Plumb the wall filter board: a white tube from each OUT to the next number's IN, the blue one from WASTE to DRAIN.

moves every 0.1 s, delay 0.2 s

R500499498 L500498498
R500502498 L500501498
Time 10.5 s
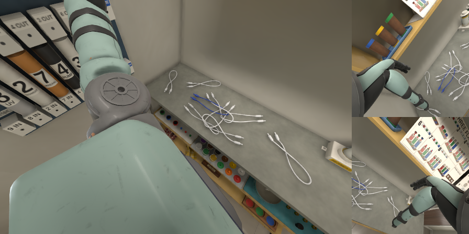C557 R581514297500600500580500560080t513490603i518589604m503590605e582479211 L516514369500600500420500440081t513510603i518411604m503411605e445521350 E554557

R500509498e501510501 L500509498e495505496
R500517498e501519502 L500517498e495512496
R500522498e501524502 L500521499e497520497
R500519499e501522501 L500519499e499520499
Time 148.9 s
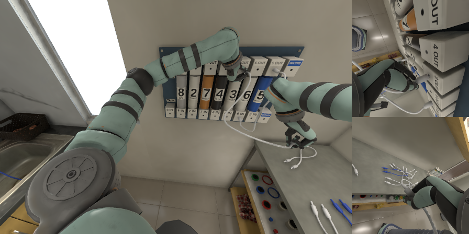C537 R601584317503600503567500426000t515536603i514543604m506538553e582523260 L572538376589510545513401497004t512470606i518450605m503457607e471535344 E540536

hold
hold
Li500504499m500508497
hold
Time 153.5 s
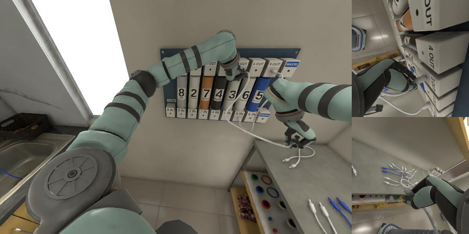C536 R602583318503600504567500426000t515536603i514542604m506538552e582524265 L574538382589510544512401497002t509469605i518450606m503458607e474537348 E540536

Lt505481493i499511496m501509495
Lt505479493i499512495m501510495
hold
Lt506477492i499513495
hold
Lt506475490i499514494m503511494
L502505519
L501505520t506473489i499516494
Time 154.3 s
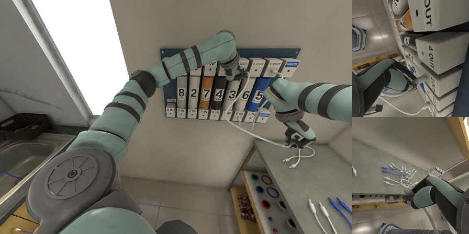C536 R602583318503600504567500426000t515536603i514542604m506538552e582525265 L573538382589510545512401497002t508469605i518451606m501458607e474537348 E540536

L501505522
L501505520t505471487i499516493m499512493
hold
L501505520t506469486i499517493m500513493
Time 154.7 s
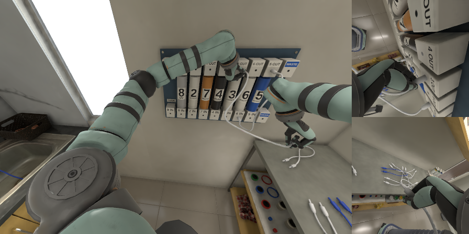C536 R602583318503600504567500426000t515536603i514542604m506538552e582525265 L573538382589510544512401497001t510469606i518452605m506458607e473537348 E540536

hold
Lt507468485i496517492m502513493
Lt507472488i493510495m503511494
Lt507473489
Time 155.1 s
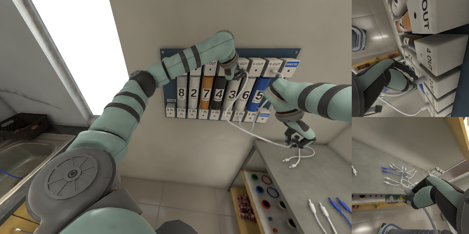C537 R602583318503600504567500426000t515536603i514542604m506538552e582524264 L573538383589510545512401498000t509469605i524456605m502458607e473537348 E540536

Lt506479492i498509496m502509495
Lt506484495i499506498m503507497
Lt505487497i500504499m503506497
L503504513
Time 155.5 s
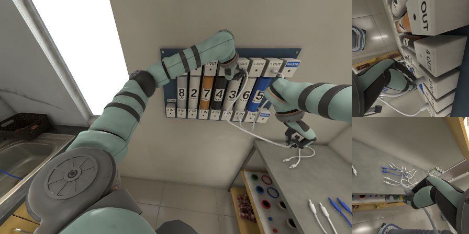C537 R602583318503600504567500426000t515536603i514542604m506538552e583524264 L573538383589510545512401497000t508469605i518454605m501458607e474537348 E540536

R500501508499500501500 L501501507
L500499503
R499500505 L500499501e499493499
L500499501t503489496i499504498m500506497
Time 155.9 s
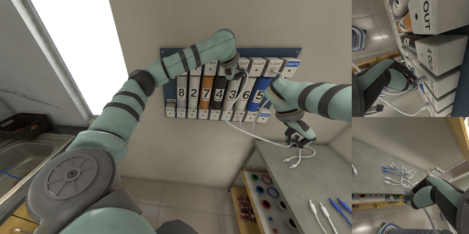C537 R601583318503600503567501426000t515536603i514542604m506538552e582524263 L572538381589510545513401497001t510469606i519452606m504458607e472537346 E540536

Lt503496498i499499499m499498498
Lt503506499i499492500m500488499
Lt503510499i500490500m500484499
L499499501t502511499i499491500m501486499
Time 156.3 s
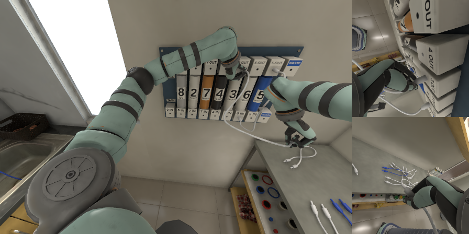C537 R601583317503600503567500426000t515536603i514542604m506538552e581524261 L572537379588510546513401498004t510470605i518451605m503456606e471534345 E540536

Lt501507499i500495500m500493499
Lt500503500i500499500m500498500
hold
Lt500499500
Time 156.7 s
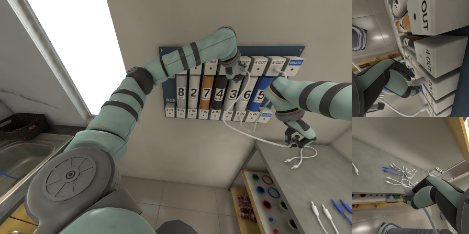C537 R601583316503600502567500426000t515536603i514542604m506538552e581523260 L572538379588510546513401498026t513480604i518441605m503441605e471534343 E540536

Lt500499500
L500499499
hold
hold
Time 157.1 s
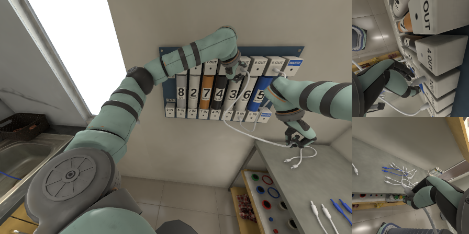C537 R601583317503600503567500426000t515536603i514542604m506538552e582523260 L572537379588510546513401498025t513480604i518442605m503441606e471534344 E540536

Rt506522489
hold
hold
L494498495
L481496489501501500500
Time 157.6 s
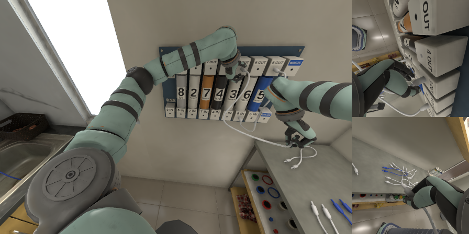C537 R601583317503600503567500426000t515536603i514542604m506538552e582523260 L572538379588510546513401498025t513480605i518442605m503441606e471534344 E540536

L471495481501502500500
L470495473500502500500
L473496464500502500500
L478496455500502500500
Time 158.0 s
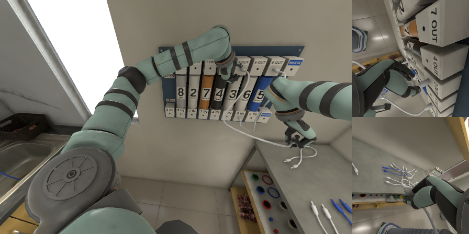C537 R601583317502600503567500426000t514536603i514542604m506538552e581523260 L564537375589510545512401497025t513480605i518442605m503441606e462534344 E540536

L483497451500502501500
L488497453500502501500
L492498462500502501500
L495498475
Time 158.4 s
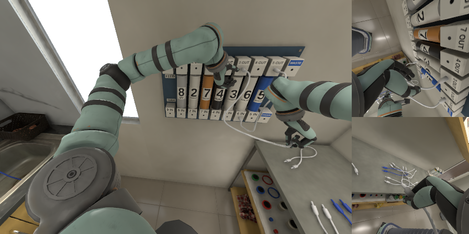C537 R601583317503600503567500426000t514536603i514542604m506538552e582523260 L554536357590509543512401496025t513480605i518442605m503441606e452530342 E540536

L497498486500501500500
L498498493
hold
hold
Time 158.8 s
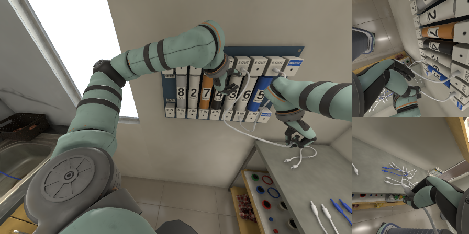C537 R601583317503600503567500426000t514536603i514542604m506538552e582523261 L552536346590510541512401496025t513480605i518442605m503441606e449528342 E540536

hold
hold
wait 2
R499498497
hold
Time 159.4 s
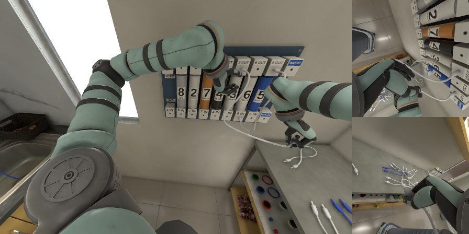C537 R601583317503600503567500426000t514536603i514542604m506538552e582523260 L551535346591510541512401496025t513480605i518442605m503441606e449528341 E540536

hold
hold
Rt504513495i503487494 L503511494494492497500
R503499497t500501500i500499500 L506524491488483495500
R513500491t500499500i500501500 L507528490486480494500
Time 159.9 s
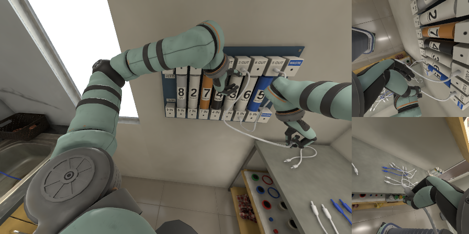C537 R601583316503600503567500426000t514536603i514542604m506538552e582523260 L551536346591510541512401496025t513480605i518442605m503441606e449528341 E540536

R524501484t501499500i500501500 L508527490486480494500
R529501481t501499499i500501499 L508527490486480494500
R530501480500499500500t500498500i500502500 L507527491486479494500
R529501481t499491500i499510500m500500502 L506527492486479494500
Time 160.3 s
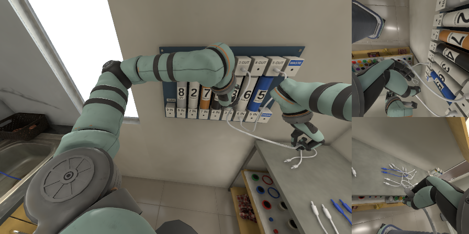C537 R606583313503600503567500426000t514533604i514545605m506538553e587522257 L554548343577512563501402517025t513480605i518442605m503441606e457529342 E540536

R528501482t499483500i499516500m500499505 L506527492486480493500
R528501482t499480500i499520500m500499504 L506527492486480493500
R526500483t499484500m500499506 L506527492485480493500
R515500488t499492501i500507501m500500505 L507527492485480493500
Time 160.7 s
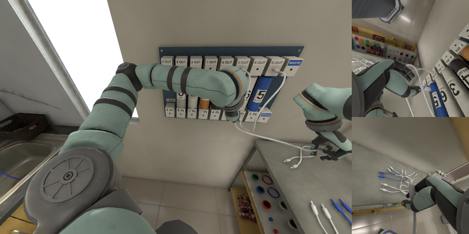C537 R619585306502600503568500426007t514525604i513553605m506538555e595520251 L556561341556521580483408536025t513480605i518442605m503441606e465532344 E540536

R505499495t500498501m500500504 L507526492486480494500
Rt500501500 L506526493486480494500
Rm500500501 L506526494486480493500
L506526494486480493500
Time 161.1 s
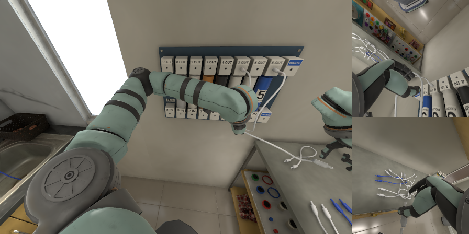C537 R627585302502600503568500426028t513511605i513567605m506537561e599520247 L558574338532535588461420546025t513480605i518442605m503441606e474536344 E540536

L506526494486480493500
L506526494486480493500
L506526494486480493500
L506526494486480493500
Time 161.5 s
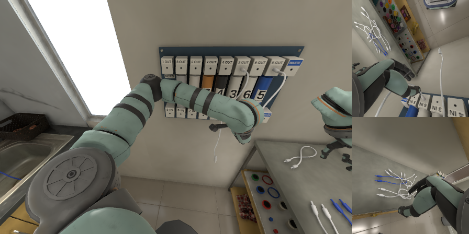C537 R627585302503600503568500426027t513512604i513566606m506537562e599520247 L561587336509552585439435546025t513480605i518442605m503441606e481541343 E540536

L506526494486480494500
L506526495486480493500
L505524496487482493500
L502515497492489496500
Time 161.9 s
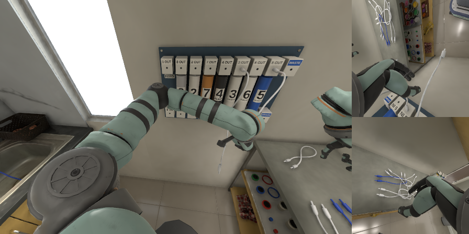C537 R627585302503600503568500426027t513512604i513566606m506537562e599520247 L563600333489569571420451535025t513480605i518442605m503441606e485548343 E540536

hold
hold
hold
hold
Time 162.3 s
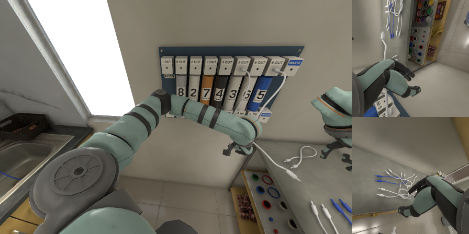C537 R626585301503600503568500426027t513512604i513566606m506537562e599520247 L564608332482578560412461526025t513480605i518442605m503441606e486554342 E540536

R499499499
R499499500 L499498500
hold
hold
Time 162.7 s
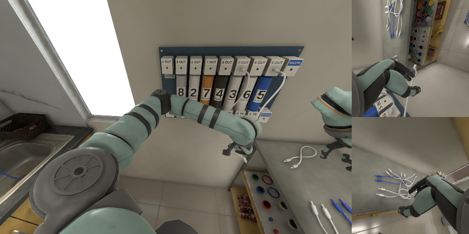C537 R626585302503600503568500426027t513512604i513566606m506537562e599520247 L564607332483578560412461526025t513480605i518442605m503441606e486553342 E540536

hold
hold
hold
hold
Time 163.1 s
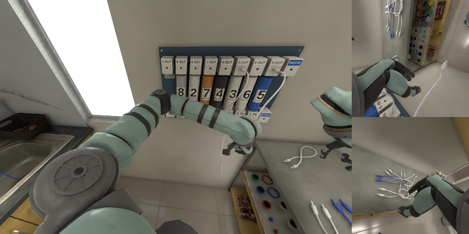C537 R626585302503600503568500426027t513512604i513566606m506537562e599520247 L564607332483578560412461526025t513480605i518442605m503441606e486553342 E540536

hold
hold
hold
hold
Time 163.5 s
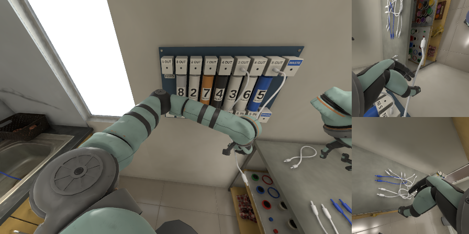C537 R626585302503600503568500426027t513512604i513566606m506537562e599520247 L564607332483578560412461526025t513480605i518442605m503441606e486553342 E540536

hold
hold
hold
hold
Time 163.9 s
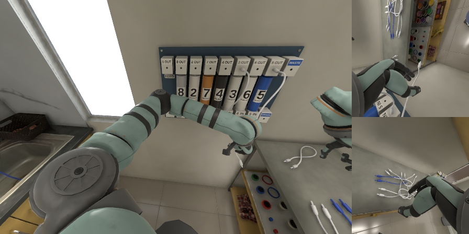C537 R626585302503600503568500426027t513512604i513566606m506537562e599520247 L564607332483578560412461526025t513480605i518442605m503441606e486553342 E540536

hold
hold
hold
hold
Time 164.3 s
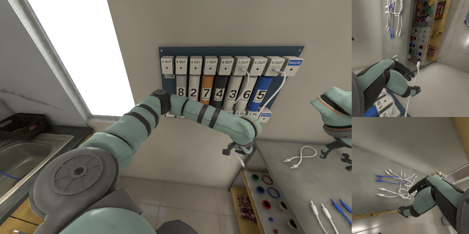C537 R626585302503600503568500426027t513512604i513566606m506537562e599520247 L564607332483578560412461526025t513480605i518442605m503441606e486553342 E540536

hold
hold
hold
hold
